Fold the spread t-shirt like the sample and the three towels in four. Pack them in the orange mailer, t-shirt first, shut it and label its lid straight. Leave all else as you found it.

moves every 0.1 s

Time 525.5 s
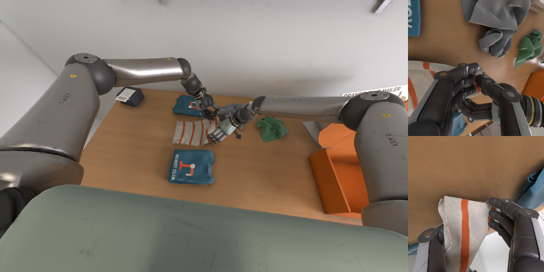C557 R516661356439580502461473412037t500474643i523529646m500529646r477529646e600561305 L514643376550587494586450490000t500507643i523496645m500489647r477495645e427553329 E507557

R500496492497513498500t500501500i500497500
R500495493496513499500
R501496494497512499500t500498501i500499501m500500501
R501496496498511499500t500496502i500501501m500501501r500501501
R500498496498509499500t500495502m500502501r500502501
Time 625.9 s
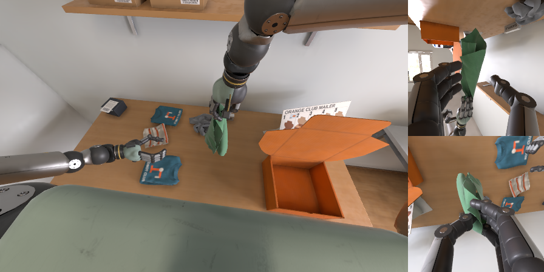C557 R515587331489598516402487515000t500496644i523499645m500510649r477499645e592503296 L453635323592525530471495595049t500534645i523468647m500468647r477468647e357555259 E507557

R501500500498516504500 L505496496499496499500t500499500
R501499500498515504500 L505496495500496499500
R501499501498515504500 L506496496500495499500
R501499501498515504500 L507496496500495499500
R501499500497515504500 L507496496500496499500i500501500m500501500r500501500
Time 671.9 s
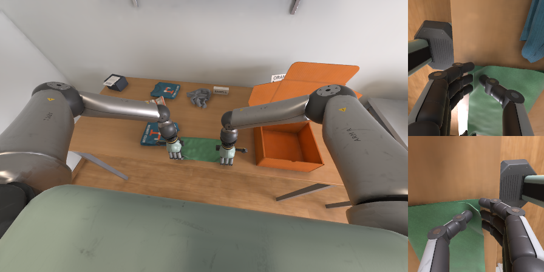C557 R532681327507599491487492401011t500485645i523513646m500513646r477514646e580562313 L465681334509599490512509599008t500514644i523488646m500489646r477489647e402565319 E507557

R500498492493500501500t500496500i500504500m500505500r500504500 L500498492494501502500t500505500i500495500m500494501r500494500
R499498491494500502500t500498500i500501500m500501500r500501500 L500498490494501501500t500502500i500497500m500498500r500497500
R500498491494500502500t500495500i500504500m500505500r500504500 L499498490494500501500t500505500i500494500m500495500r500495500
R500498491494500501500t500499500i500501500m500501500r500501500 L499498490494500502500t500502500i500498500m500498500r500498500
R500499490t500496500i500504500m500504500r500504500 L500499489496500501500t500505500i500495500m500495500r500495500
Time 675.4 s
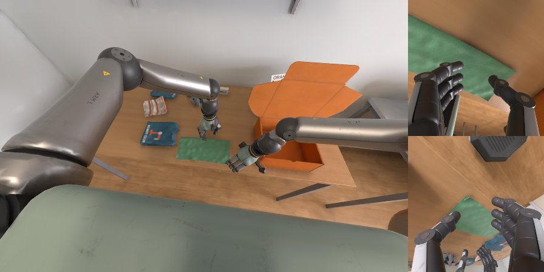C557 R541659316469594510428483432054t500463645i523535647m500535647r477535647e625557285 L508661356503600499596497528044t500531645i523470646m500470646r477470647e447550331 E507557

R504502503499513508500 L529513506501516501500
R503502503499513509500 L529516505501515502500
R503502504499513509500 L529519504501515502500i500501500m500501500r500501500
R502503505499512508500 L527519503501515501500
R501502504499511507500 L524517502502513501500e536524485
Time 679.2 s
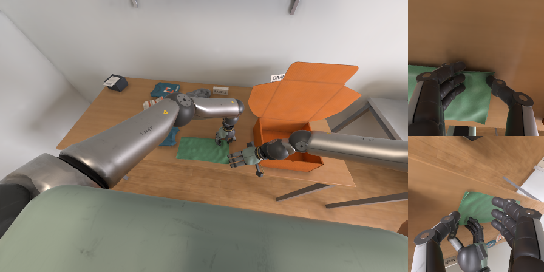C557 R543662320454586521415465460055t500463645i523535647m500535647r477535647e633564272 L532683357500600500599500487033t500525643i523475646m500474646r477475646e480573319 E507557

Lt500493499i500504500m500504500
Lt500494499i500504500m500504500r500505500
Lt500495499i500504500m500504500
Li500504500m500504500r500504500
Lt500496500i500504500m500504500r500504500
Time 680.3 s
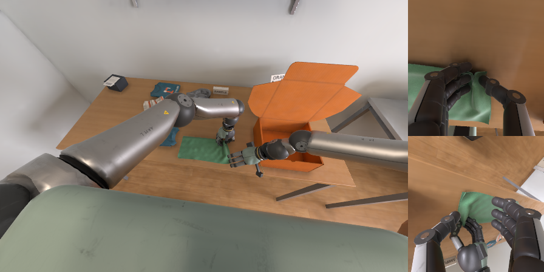C557 R543662320454586521415465460055t500463645i523535647m500535647r477535647e633564272 L532684357499600500599501487011t500513642i523485645m500485645r477485645e481573318 E507557

Lm500503500r500504500
Lt500497500i500502500
Lr500502500
Li500502501m500503500r500502500
Lt500497499i500502500r500503499
Lm500504499
Lt500497499i500502499
hold
L498500499500500499500
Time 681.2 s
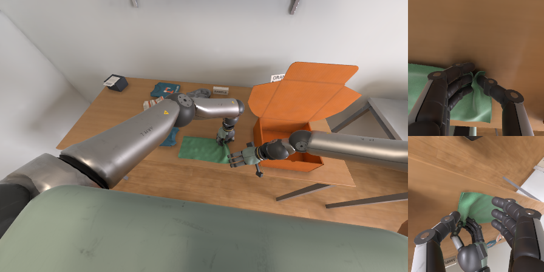C557 R543662320454586521415465460055t500463645i523535647m500535647r477535647e633564272 L532684357499600500599501487006t500510642i523489645m500486645r477488645e481573318 E507557

Li500501500
hold
L499499498r500502500
L499498498t500497499
hold
L498497499m500504499r500502499
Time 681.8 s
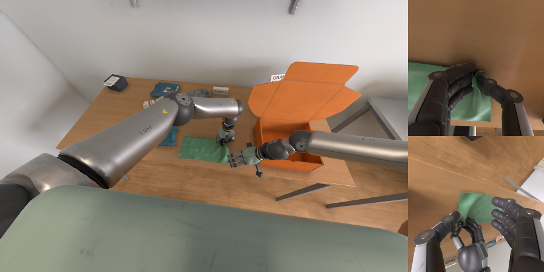C557 R543662320454586521415465460055t500463645i523535647m500535647r477535647e633564272 L532683357500600500599500487005t500509642i523490645m500487645r477489645e480572319 E507557

hold
Li500501500
L499499498r500502500
hold
Lt500498500
Lr500501500
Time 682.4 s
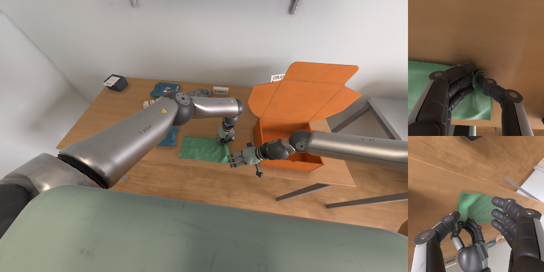C557 R543662320454586521415465460055t500463645i523535647m500535647r477535647e633564272 L532683357500600500599500487003t500508642i523491645m500488645r477491645e479572319 E507557

R499500501 L498498499t500497500
R499502504500499500500 L498496498i500501500m500504499
R499503506501498500500 L498494498t500497499r500502499
R499504509501497501500 L498493498m500505499r500502500
R499506511501497501500 L497492498t500497499i500501500
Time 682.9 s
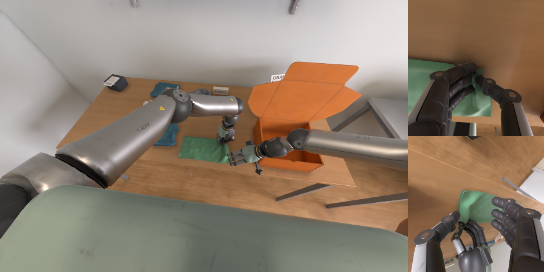C557 R543664324453586520417464457055t500463645i523535647m500535647r477535647e632564274 L532681356500600500599500487002t500508642i523492645m500488646r477492645e478571320 E507557

R499507512502497501500 L497491498i500501500
R499507512502497501500 L497489499r500502500
R499506511502497501500 L496489498t500496498i500501500m500505499
R499506509502497501500 L495490498500500498500i500501500
R498507508501497501500 L495490498499500495500
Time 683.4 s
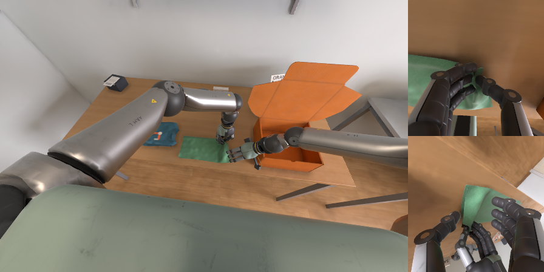C557 R543668330450584520421464451055t500463645i523535647m500535647r477535647e629567277 L530676356502600500599498487001t500508643i523493645m500489646r477493645e473567323 E507557

R497507507501497501500 L494489499499500493500i500501500
R497507507501498501500 L494488499499500490500
R497507506501498501500e494502508 L493489499498500488500
R497507506502498501500 L493488500498500488500
R498507506502498500500 L493488499498500488500m500505498
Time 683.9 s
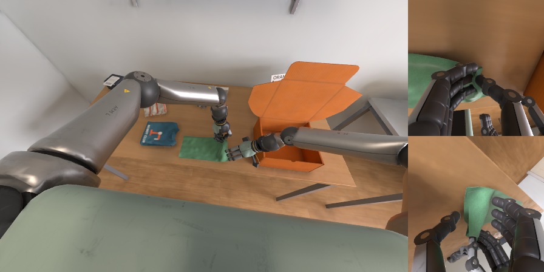C557 R542672334447583519424464447055t500463645i523535647m500535647r477535647e627568280 L528669356521598497597479488001t500508643i523494645m500489646r477493645e455564329 E507557

R498507505501498500500 L493488499498500488500
R497507504501497501500 L492488499498500488500
R497508504501498501500 L491488500499500488500t500495498
R497507503502498501500 L491489500499500488500
R497506502 L492490500498500489500
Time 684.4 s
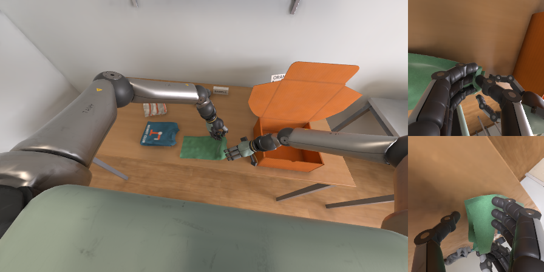C557 R541677336445581519427464443055t500463645i523535647m500535647r477535647e624571282 L525663356542591495590458489001t500508643i523494645m500489646r477493645e435564329 E507557

R497505501501498500500 L493491500499500491500
R497503500 L495493499499500493500r500502499
R499502500 L496496499499500496500
L498497499500500498500
hold
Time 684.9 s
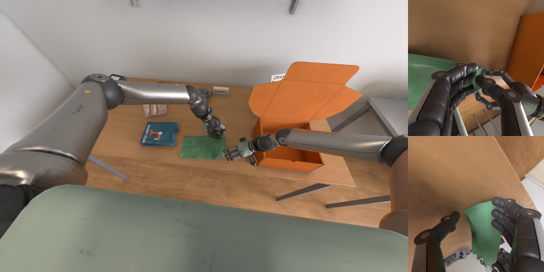C557 R540679337445581518427464441055t500463645i523535647m500535647r477535647e623572283 L523661356550587494586450489001t500508643i523494645m500489646r477494645e427565328 E507557

hold
R499499499
hold
L500500500
hold
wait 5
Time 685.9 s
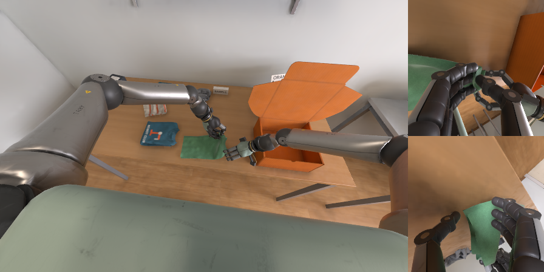C557 R540678337445581518427464441055t500463645i523535647m500535647r477535647e623573283 L523661356550587494586450489001t500508643i523494645m500489646r477494645e427565328 E507557

hold
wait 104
R500499502501497500500
R500500505502495500500
R500500507503492500500
R499500508503490500500
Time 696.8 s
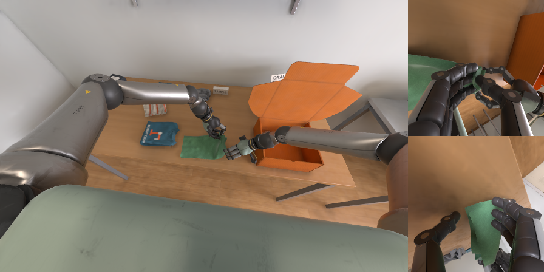C557 R540679339444581516432466435055t500463645i523535647m500535647r477535647e622572285 L523661356550587494586450489001t500508643i523494645m500489646r477494645e427565328 E507557

R499500509503489500500
R499501510504488500500
R498501510505487500500
R497500508505487500500m500501500r500501500
R497500507504487500500
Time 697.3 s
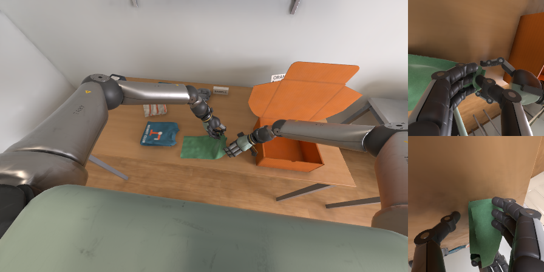C557 R540679345440580508451472418055t500463645i523535647m500535647r477535647e616572290 L523661356550587494586450489001t500508643i523494645m500489646r477494645e427565328 E507557

R496501506504487501500t500499500i500501500
R495501507505487501500
R494501506505487501500m500501500r500501500
R493500505504487501500t500499500i500501500
R493500504504488501500
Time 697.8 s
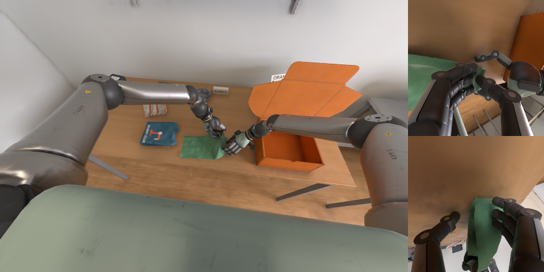C557 R537680348438578499474478406056t500462645i523536647m500536646r477536647e609571296 L523661356550587494586450489001t500508643i523494645m500489646r477494645e427565328 E507557

R492500503504490501500
R491501501503492500500
R489500500502494500500
R488500500502495501500e486500509
R488500498502495501500
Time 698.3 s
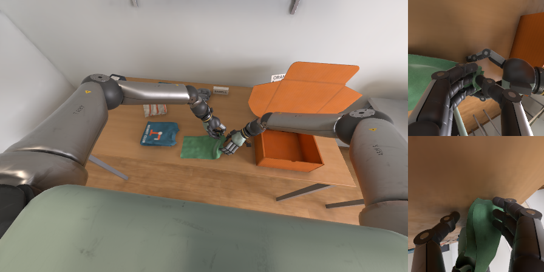C557 R532681349437577494486482403057t500462645i523536647m500536646r477536647e603571301 L523661356550587494586450489001t500508643i523494645m500489646r477494645e427565328 E507557

R489500497501496500500
R490499495499499500500
R492499494498501500500t500500499i500499500m500499500r500499500
R493499491498503500500
R493498489498504500500t500501500
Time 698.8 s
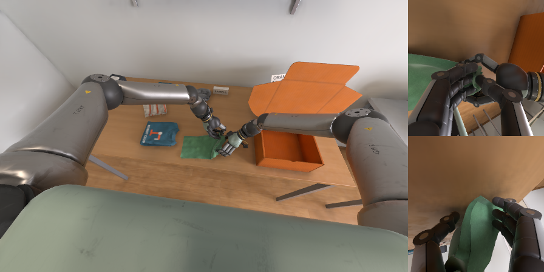C557 R527681346437577493487480403056t500462645i523536647m500536647r477536647e601572302 L523661356550587494586450489001t500508643i523494645m500489646r477494645e427565328 E507557

R495497489498505499500t500504500i500498500m500499500r500498500
R497497489497507498500t500501500m500499500r500499500
R498497488496510498500t500502500r500499500
R499496487496511498500t500505500i500497500m500496500r500497500
R499495488497511498500t500501500i500499500m500499500r500499500
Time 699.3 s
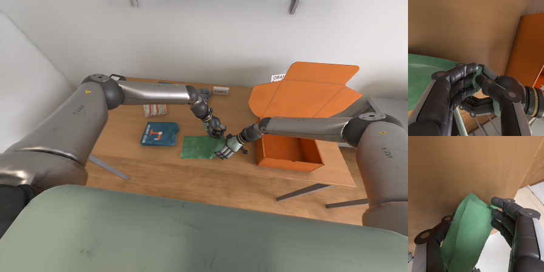C557 R525680341438579497472475407052t500465645i523534647m500535647r477535647e607572298 L523661356550587494586450489001t500508643i523494645m500489646r477494645e427565328 E507557

R500496489497512498500t500504500i500498500m500498500r500498500
R500496490496512499500t500508498i500495499m500496499r500495499
R500496491496512499500t500510498i500494499m500495499r500494499
R500495492496513499500t500509498i500494499m500494499r500494499
R500495493497513499500t500497501i500500501m500500501r500500501
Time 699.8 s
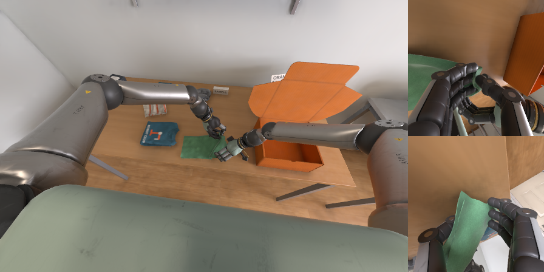C557 R526678336441581507449470420037t500475643i523528646m500529646r477528646e613572293 L523661356550587494586450489001t500508643i523494645m500489646r477494645e427565328 E507557

R500496493497512499500i500501501m500500501r500501501
R501496495497510499500t500495502r500501501
R501497496497508499500
R500498497498506500500
hold
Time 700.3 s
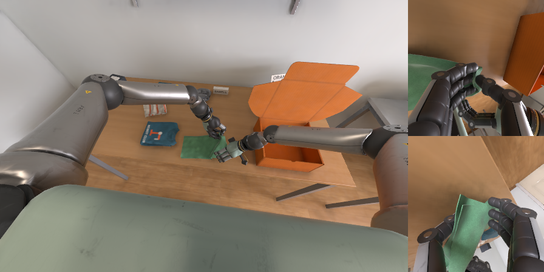C557 R526677334444582512436466431043t500469645i523529647m500529647r477529647e617573290 L523661356550587494586450489001t500508643i523494645m500489646r477494645e427565328 E507557

hold
hold
hold
hold
hold
hold
hold
hold
hold
hold
hold
R500499499
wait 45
R500499500500501499500t500501500
R500498501t500504499i500498500m500498500r500498500
R499498501t500502500
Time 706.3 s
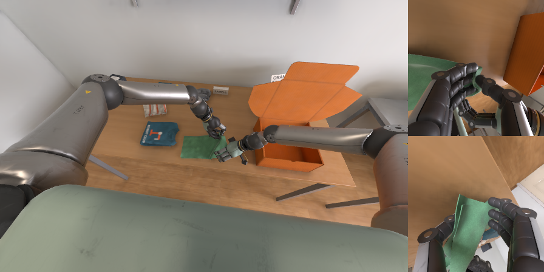C557 R526676335444582513436467431042t500470645i523529647m500529647r477529647e617573290 L523661356550587494586450489001t500508643i523494645m500489646r477494645e427565328 E507557

R500499501500501500500t500505500i500495500m500495500r500495500
R500499501t500505500i500495500m500495500r500495500
R500499501499501499500t500505500i500495500m500495500r500495500
R500499501499501499500t500505500i500495500m500495500r500495500
R501499502t500502500i500499500m500499500r500499500
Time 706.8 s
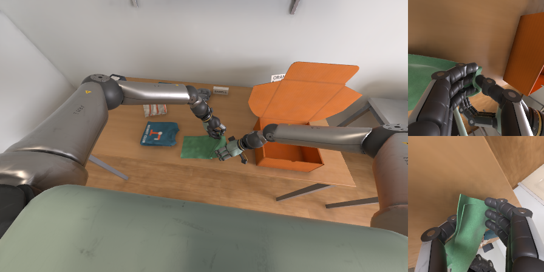C557 R526676336445582513434467432029t500476645i523523647m500523647r477523647e616573290 L523661356550587494586450489001t500508643i523494645m500489646r477494645e427565328 E507557

R501499501500501500500t500506498i500497499m500497499r500497499
R500499501t500509498i500495499m500495499r500495499
R500500501500501499500t500510497
R500500501i500496499m500496499r500495499
R500499501500501500500t500506498i500496499m500496499r500496499
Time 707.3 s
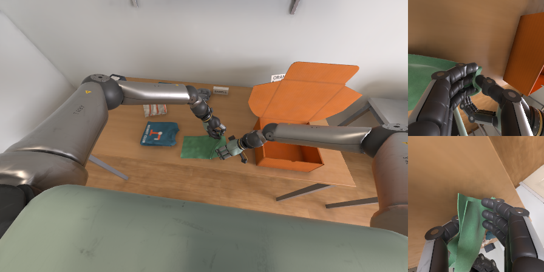C557 R527676337446583513433467433015t500485643i523518646m500518646r477517646e616573291 L523661356550587494586450489001t500508643i523494645m500489646r477494645e427565328 E507557

R501498501499501500500i500496499r500496499
R501499501499501499500m500497500
R500499501500501499500t500502500
R500499501t500502500i500498500m500498500r500498500
R500499501500501500500t500502500m500498500
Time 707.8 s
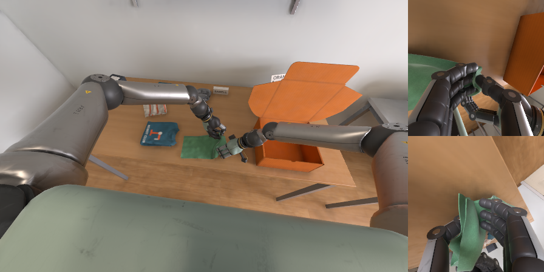C557 R527676338447583514432467435007t500489642i523514645m500514645r477514645e616573291 L523661356550587494586450489001t500508643i523494645m500489646r477494645e427565328 E507557

R500499500t500502500i500498500m500498500r500498500
Rt500502500i500498500m500498500r500498500
R500498499t500502500i500498500m500498500r500498500e497497504
Rt500502500i500498500r500498500
R499498499t500502500i500498500m500498500r500498500
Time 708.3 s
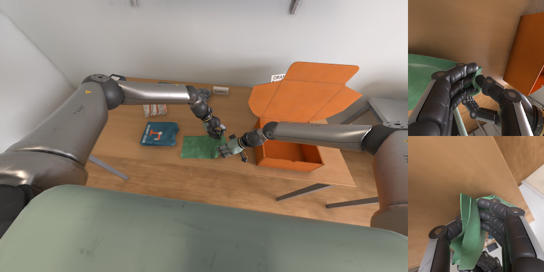C557 R528676338447583514431467435002t500492642i523511645m500511645r477511645e615572291 L523661356550587494586450489001t500508643i523494645m500489646r477494645e427565328 E507557

Rt500502500i500498500r500498500
Rt500502500i500498500m500498500r500498500
Rt500502500i500498500r500498500
Rt500503500m500497500r500498500
Rt500503499i500498500m500497499
R500499499m500496499r500498500
Rt500504499i500498500
Rr500498500
Rm500495499
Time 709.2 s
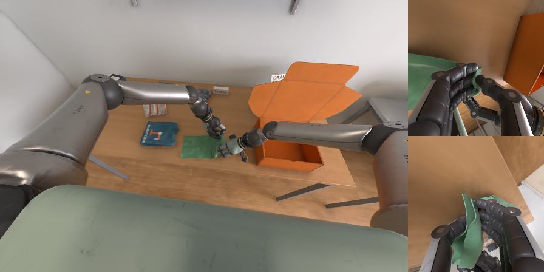C557 R528676338447583514431467435000t500493643i523507645m500511646r477507645e616572291 L523661356550587494586450489001t500508643i523494645m500489646r477494645e427565328 E507557

Ri500499500
Rt500504498r500498499
Rt500505498i500498500m500494498
hold
Rr500499500
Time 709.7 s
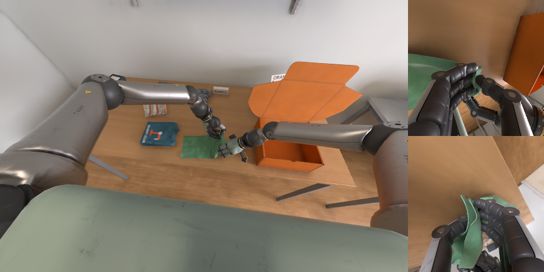C557 R528676338447583514431467435000t500494643i523505645m500511647r477505645e616572291 L523661356550587494586450489001t500508643i523494645m500489646r477494645e427565328 E507557

hold
hold
R499497499499502499500r500499500 L499499499500500501500
R498495498498505498500 L498499500500500502500
R496493497497507498500m500493498 L497499501500499504500
R495491497496509497500 L495500501500499505500
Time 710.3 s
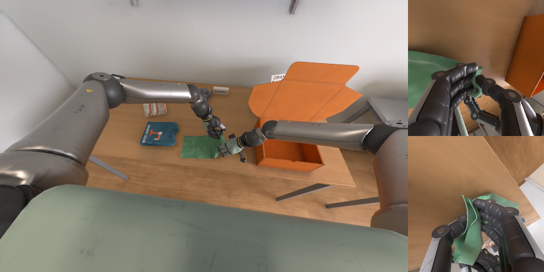C557 R527674338450585515425466443000t500494643i523505645m500511647r477505645e615571291 L523661357546589494588454490001t500508643i523494645m500489646r477494645e428564328 E507557

R493490497496511497500 L494500502501499506500
R491490497496512496500t500506498 L493501502501499506500
R489491497495512496500 L492501502500499506500
R488492498495512496500i500499500r500499500 L491500503500499507500
R488493498495512496500 L491500503501499507500
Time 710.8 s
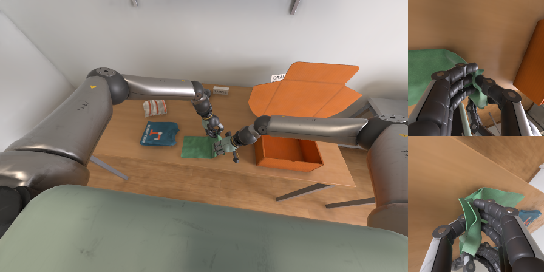C557 R522669337459590518413467464000t500494643i523505645m500511647r477504645e612570295 L518662359535594496593465491001t500508643i523494645m500489646r477494645e433562329 E507557

R488494498495512496500 L491501502501499506500
R485494498497511496500t500506497 L489502502500499506500
R483494498500511495500m500492497 L488502503500498506500
R481495498501511494500 L487502503501498506500
R480495499501511494500e471499517 L486503503501498506500
